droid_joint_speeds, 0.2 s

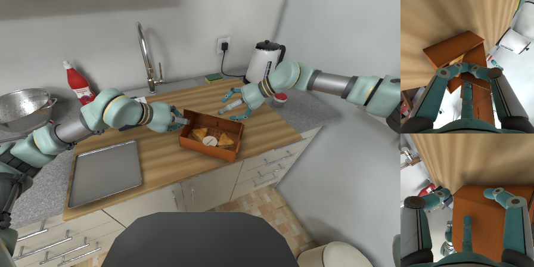R joints 94 41 -102 85 -66 52 -1, 605 -103 125, 18 70 -69, -93 -10 -34, 72, tips 0 -44 146, 38 22 146, -38 22 146. L joints 63 43 -59 123 -142 74 59, 529 61 135, 50 -59 -64, 86 25 44, 1, tips 0 8 146, 6 -1 146, -10 -6 146. Torso joints 402. Base. Head 0 47. Camera 107 0 527, 68 0 -73, 0 -100 0

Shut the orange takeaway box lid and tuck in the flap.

[0.07, 0.08, -0.12, 0.25, -0.11, -0.26, 0.38, 0.49, 0.000, 0.000, 0.000, 0.000, 0.000, 0.000, 0.000, 0.000, 0.000, 0.01, 0.00, 0.00, -0.01, 0.01, 0.00, -0.01, 1.00, 0.000, 0.000, 0.000, 0.000, 0.000, 0.000, 0.000, 0.000, 0.000, -0.003, 0.000, 0.000, 0.00, 0.00, 0.00]
